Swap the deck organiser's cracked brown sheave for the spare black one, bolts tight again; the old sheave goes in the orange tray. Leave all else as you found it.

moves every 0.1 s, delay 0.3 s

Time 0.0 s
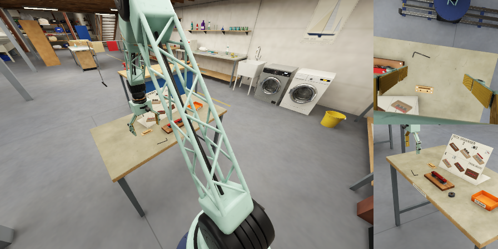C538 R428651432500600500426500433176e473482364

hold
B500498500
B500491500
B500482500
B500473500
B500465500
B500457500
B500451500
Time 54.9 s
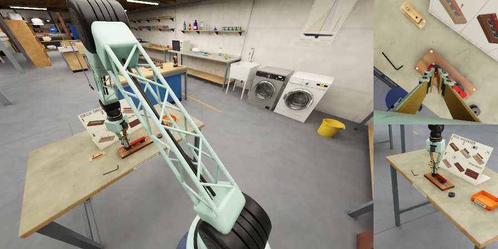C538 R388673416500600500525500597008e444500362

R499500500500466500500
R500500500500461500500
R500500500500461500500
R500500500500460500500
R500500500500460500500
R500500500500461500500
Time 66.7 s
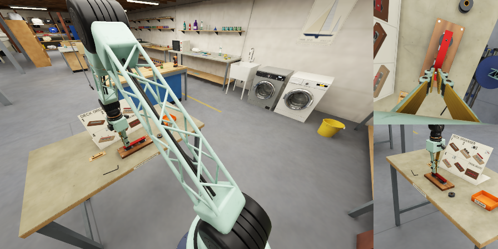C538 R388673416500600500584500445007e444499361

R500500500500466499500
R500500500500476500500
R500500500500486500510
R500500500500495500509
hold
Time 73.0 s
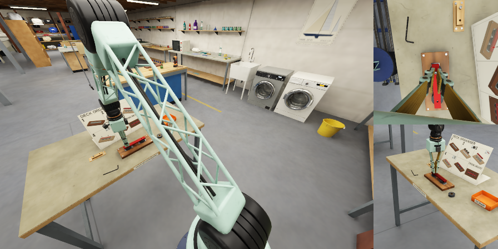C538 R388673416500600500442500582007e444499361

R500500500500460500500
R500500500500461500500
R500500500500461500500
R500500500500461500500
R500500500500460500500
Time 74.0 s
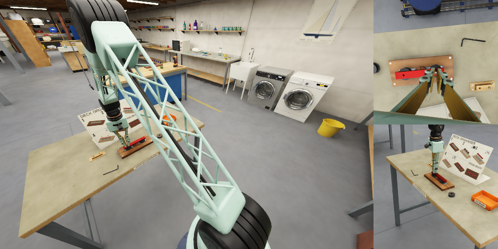C538 R388673416500600500416500446007e444499361

R500500500500460500500
R500500500500460500500
R500500500500461500500
R500500500500461500500
R500500500500461500500
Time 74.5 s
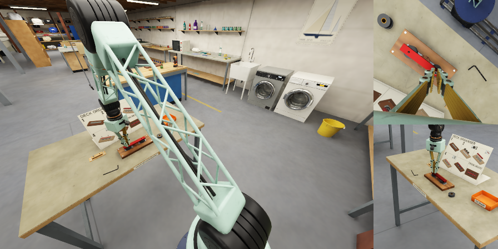C538 R388673416500600500477500403007e444499361

R500500500500460501500
R500500500500461501500
R500500500500461500500
R500500500501461499500
R500500500501460500500
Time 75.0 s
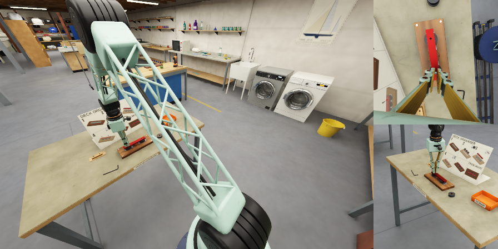C538 R388672416500600500551500414007e444499361

R500500500500460501500
R500500500499461500500
R500500500500461499500
R500500500501466500500
R500500500500476501500
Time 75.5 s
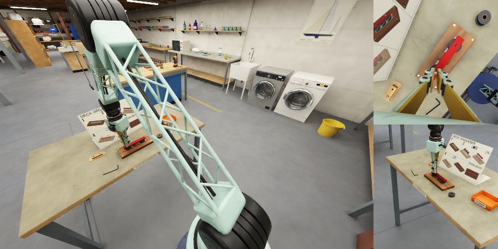C538 R388672416499600500596501473007e444499361

R500500500499486500510
R500500500500495499509
hold
hold
hold
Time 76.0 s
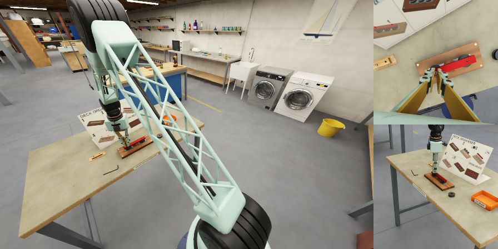C538 R388672415500600500596501527007e444499361

R500500500
R500500500500508500500
R500500500500524500500
R500500500500535500500
R500500500500539500500
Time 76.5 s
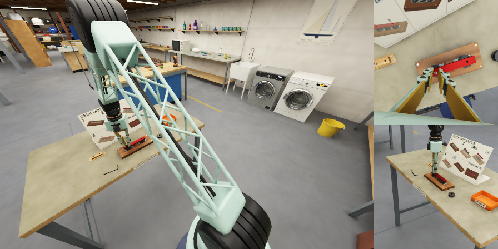C538 R388672416500600500597500525017e444499361

R500500500500540500500
R500500500500540500500
R500500500500540500500
R500500500500539500500
R500500500500539500500
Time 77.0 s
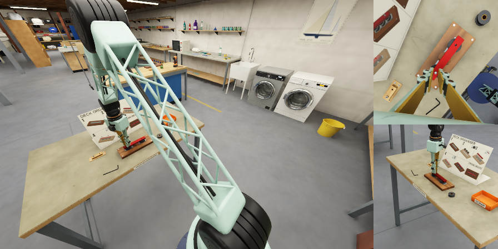C538 R388672416500600500591500459017e444499361

R500500500500539500500
R500500500500540500500
R500500500500539500500
R500500500500539500500
R500500500500540500500
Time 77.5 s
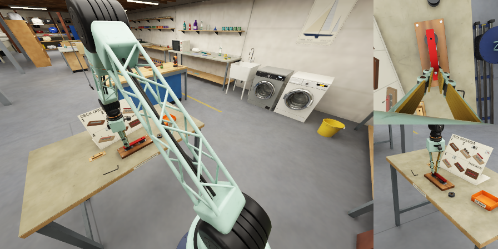C538 R388672416500600500537500407017e444499361

R500500500500540500500
R500500500500539500500
R500500500500539500500
R500500500500539500500
R500500500500539500500
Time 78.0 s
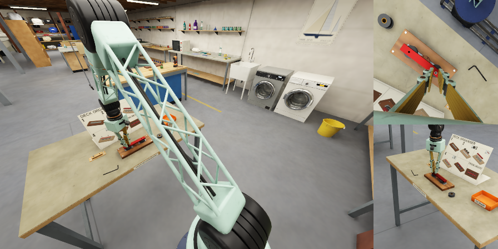C538 R388672416500600500462500407017e444499361

R500500500500540500500
R500500500500540500500
R500500500500539500500
R500500500500539500500
R499500500500539500500
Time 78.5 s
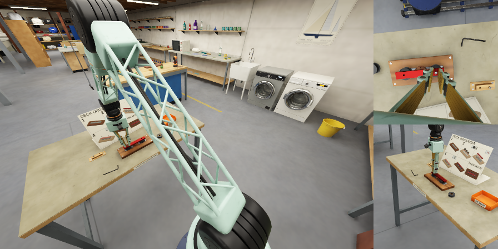C538 R388672416500600500409500459017e444499361

R499500500500539500500
R500500500500539500500
R501500500500539500500
R500500500500540500500
R500500500500540500500
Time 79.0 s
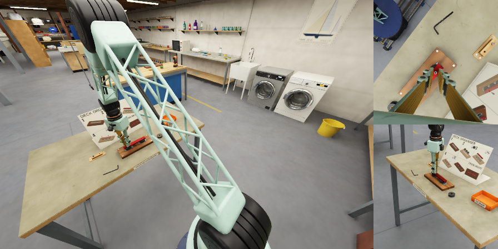C538 R388672416500600500406500533017e444499361

R500500500500539500500
R500500500500539500500
R500500500500539500500
R500500500500540500500
R500500500500539500500
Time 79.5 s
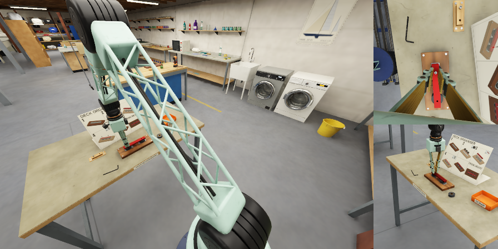C538 R388672416500600500455500589017e444499361

R500500500500530500500
R500500500500519500500
R500500500500509500500
R500500500500503500500
hold
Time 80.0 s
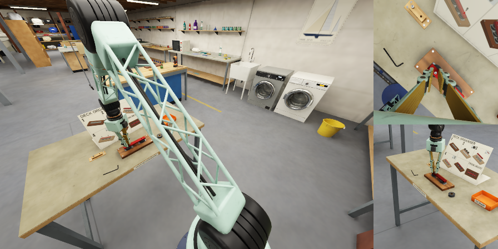C538 R388672416500600500520500598017e444499361

R500500500500500500483
hold
hold
hold
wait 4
R500500500
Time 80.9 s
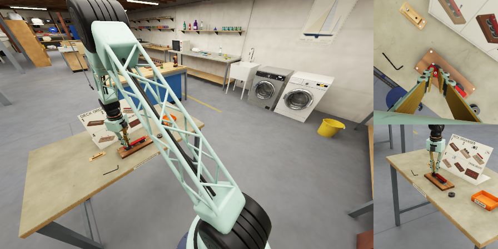C538 R388672416500600500525500597013e444499361

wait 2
R500500500500483500500
R500500500500466500500
R500500500500460500500
R500500500500460500500
R500500500500461500500
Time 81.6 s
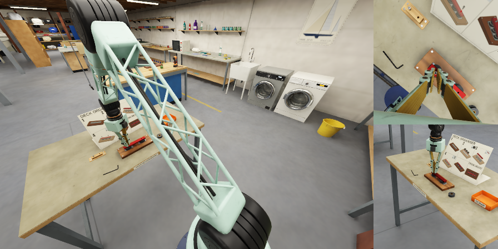C538 R388672416500600500515500599007e444499361

R500500500500461500500
R500500500500460500500
R500500500500461500500
R500500500500461500500
R500500500500461500500
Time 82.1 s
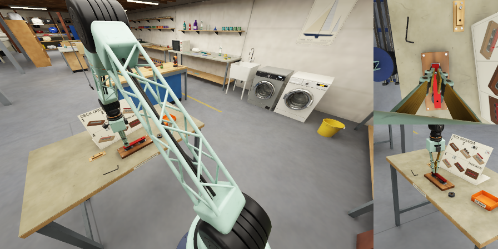C538 R388672416500600500442500581007e444499361

R500500500500461500500
R500500500500461500500
R500500500500460500500
R500500500500460500500
R500500500500461500500
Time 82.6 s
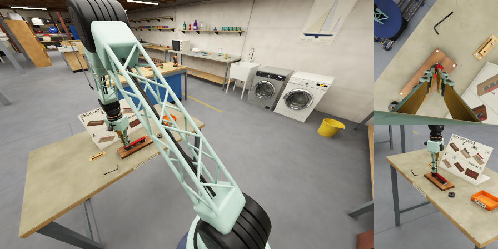C538 R388672416500600500402500519007e444499361

R500500500500461500500
R500500500500461500500
R500500500500461500500
R500500500500460500500
R500500500500460500500
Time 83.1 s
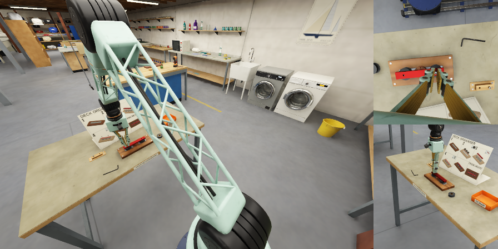C538 R388672416500600500416500446007e444499361

R500500500500461500500
R500500500500461500500
R500500500500461500500
R500500500500461500500
R500500500500461500500
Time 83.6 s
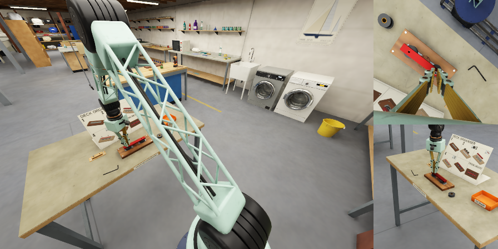C538 R388672416500600500477500403007e444499361

R500500500500460500500
R500500500500460500500
R500500500500461500500
R500500500500461500500
R500500500500460501500
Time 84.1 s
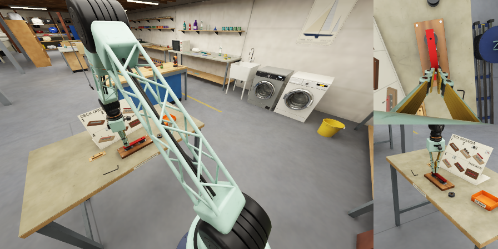C538 R388672416500600500551500414007e444499361

R500500500500461501500
R500500500500461500500
R500500500500461499500
R500500500500466500500
R500500500500476501500
